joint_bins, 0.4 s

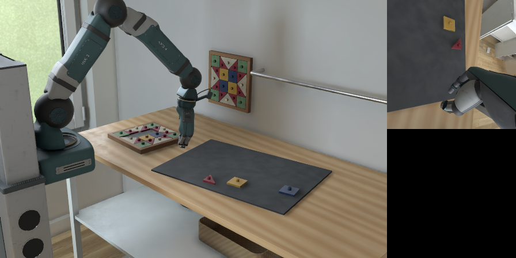R joints 12 28 109 54 107, 496 -62 88, 13 56 -82, -49 -68 -55, 13, tips 16 27 124, 15 67 125, 7 43 74. Torso joints 572. Base. Camera -488 -1322 710, 60 73 -34, 77 -64 0

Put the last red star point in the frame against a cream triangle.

153 147 99 173 215 33 128 128 128 128 128 128 128 128 128 128 128 128 128
